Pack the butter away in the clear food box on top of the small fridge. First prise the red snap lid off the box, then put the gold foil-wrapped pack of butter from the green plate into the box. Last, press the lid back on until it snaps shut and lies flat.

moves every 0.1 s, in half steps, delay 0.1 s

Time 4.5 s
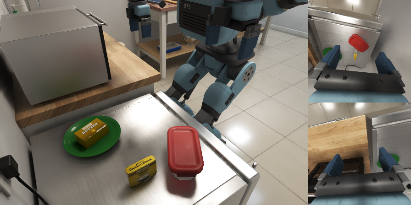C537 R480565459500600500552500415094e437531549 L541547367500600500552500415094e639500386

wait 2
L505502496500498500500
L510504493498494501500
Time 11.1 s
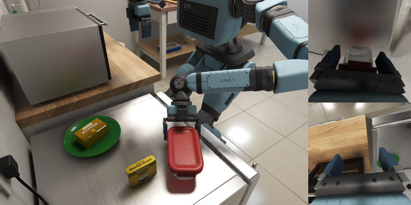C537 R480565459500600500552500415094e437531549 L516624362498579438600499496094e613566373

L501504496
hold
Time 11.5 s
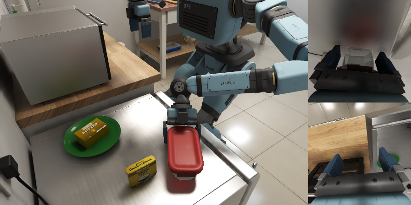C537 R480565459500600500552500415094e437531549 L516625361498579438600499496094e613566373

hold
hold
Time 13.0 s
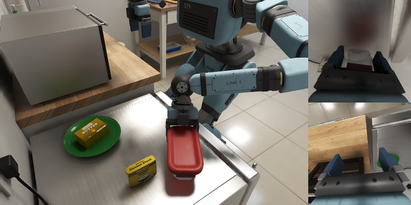C537 R481565460500600500552500415094e437531549 L516624362498591458600500495078e615564373

hold
hold
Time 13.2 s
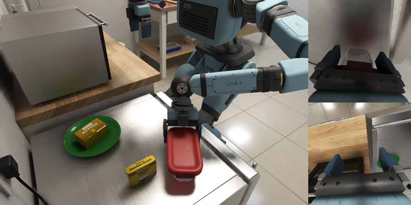C537 R480565459500600500552500415094e437531549 L516624362498591459600500495094e615565373

hold
L500498513e499492498
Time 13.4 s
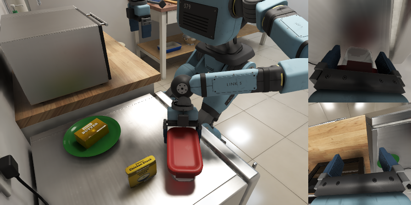C537 R481565460500600500552500415094e437531549 L516624362498591459600500495094e615565373

L501498525
L502492539
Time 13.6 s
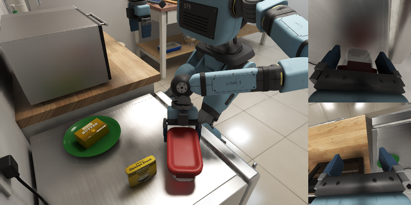C537 R480565459500600500552500415094e437531549 L516624364498591459600500495094e615564373

L503482549502498499500
L502454539512498498500
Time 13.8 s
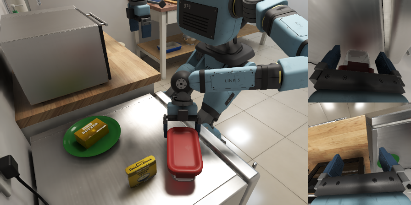C537 R480565459500600500552500415094e437531549 L517623368498591459600500495094e615564373

L500428521523500499493
L505424496527500500500
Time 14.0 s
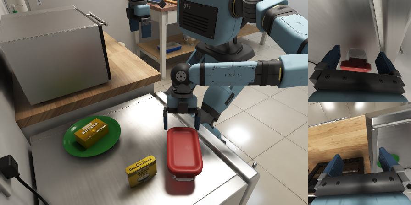C537 R480565459500600500552500415094e437531549 L517614372499595467600500495090e616562372

L513434475527500500469
L522456447527500498500
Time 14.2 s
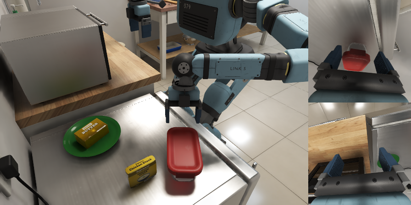C537 R480565460500600500552500415094e437531549 L518607370499597477600500495066e618559372

L528478429527500498469
L532492421525500499500e526484503
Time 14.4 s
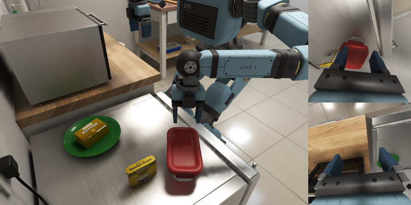C537 R480565460500600500552500415094e437531549 L520605364500599485600499495049e620558372

L533496423521500500488
L524498442515500500500
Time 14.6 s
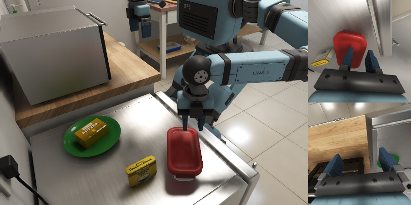C537 R480565459500600500552500415094e437531549 L524604356500600494600499495026e622557373

L515500466508500500500
L505500484
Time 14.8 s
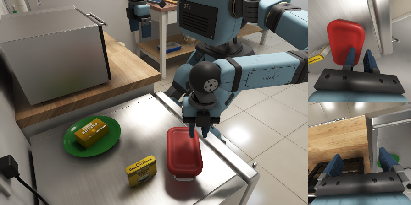C537 R481565459500600500552500415094e437531549 L526604350500600499600500495026e623556373

hold
L500500500500500500500
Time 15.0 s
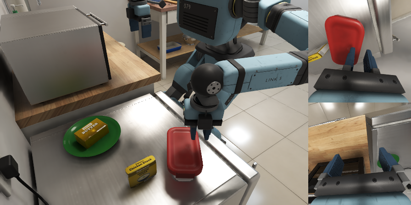C537 R481565459500600500552500415094e437531549 L526604349500600500600500495026e624556373

hold
hold
L499512498
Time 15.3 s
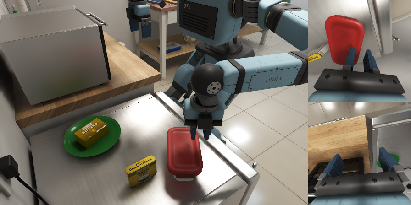C537 R481565459500600500552500415094e437531549 L526604349500600500600500495026e624556373

L501524496
L500532494
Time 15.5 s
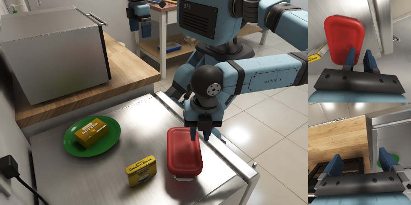C537 R480565460500600500552500415094e437531549 L527606348500600500600500495026e623557373

L498536494
L499532496
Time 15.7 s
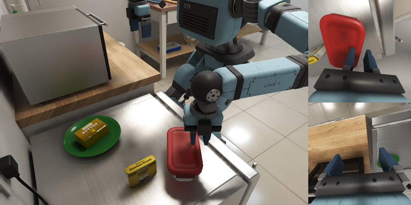C537 R480565459500600500552500415094e437531549 L526610348500600500600500495026e623558373

L499522498
L500510500
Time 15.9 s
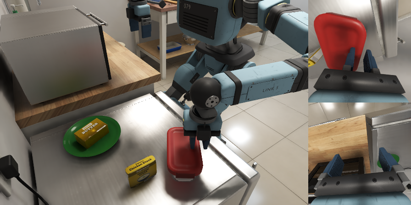C537 R480565459500600500552500415094e437531549 L526613347500600500600500495025e623558373

hold
hold
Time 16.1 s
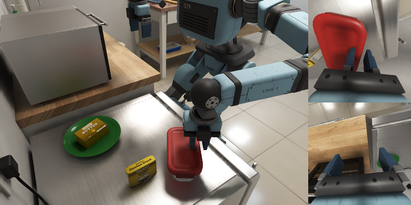C537 R481565460500600500552500415094e437531549 L526613347500600500600500495026e623558373

L500504500500500500474
hold
hold
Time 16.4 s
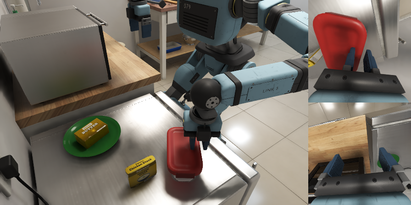C537 R481565460500600500552500415094e437531549 L526613347500600500600500495024e623558373

hold
hold
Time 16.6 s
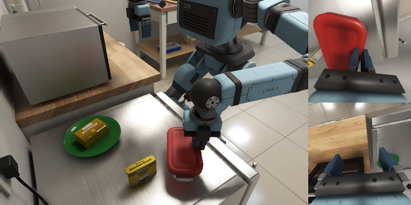C537 R481565460500600500552500415094e437531549 L526613347500600500600500495011e623558373

hold
L500490500
L498474501
L487456506500502500500
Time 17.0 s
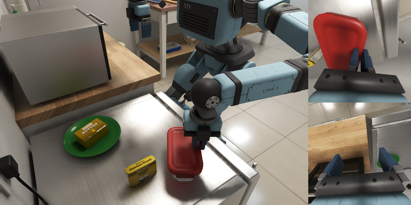C537 R480565459500600500552500415094e437531549 L526611347500600500600500495011e623558373

L475448514500504500500
L461462524500506500500
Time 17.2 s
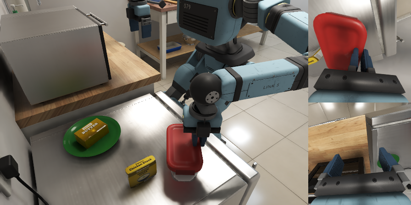C537 R481565459500600500552500415094e437531549 L525608348500600500600500495011e622558373

L447482531500508500500e454500493
L433494535500510500500e441504493
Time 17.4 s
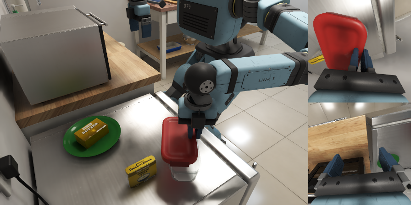C537 R481565460500600500552500415094e437531549 L520602351500600500600500492011e616557372

L426498539500510500500e436506495
L426500544500510500500e432512498
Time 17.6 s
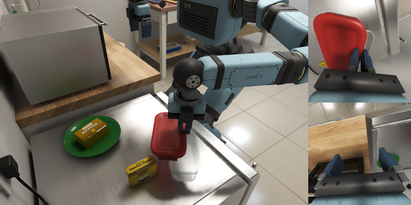C537 R481565459500600500552500415094e437531549 L512602356500600500599500488011e609558371

L425500542500508500500e431512500
L432508538500508500500
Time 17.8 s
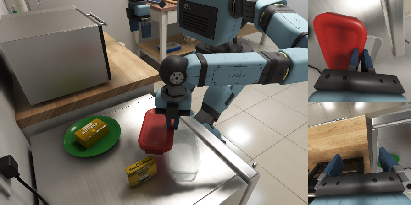C537 R480565459500600500552500415094e437531549 L504602361500600500599500484011e601560371

L443518532500510500500
L460534525
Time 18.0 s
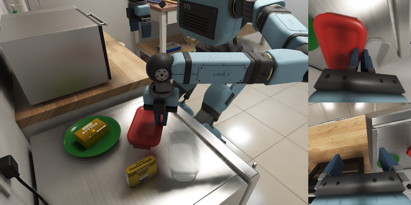C537 R480565459500600500552500415094e437531549 L497603365500600500598500481011e595561372

L474544516500504500500
L485540507
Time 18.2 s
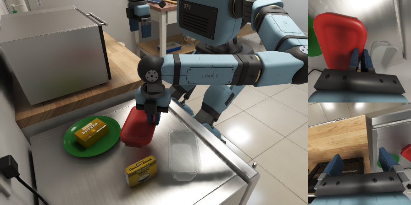C537 R480565460500600500552500415094e437531549 L493607367501600500598499479011e592563373

L494528502
L500514500
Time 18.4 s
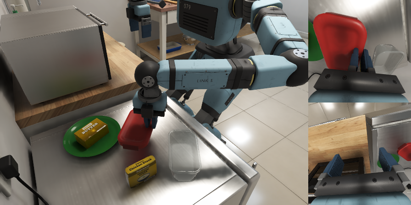C537 R480565459500600500552500415094e437531549 L491612368501600500598499478011e591565373

hold
hold
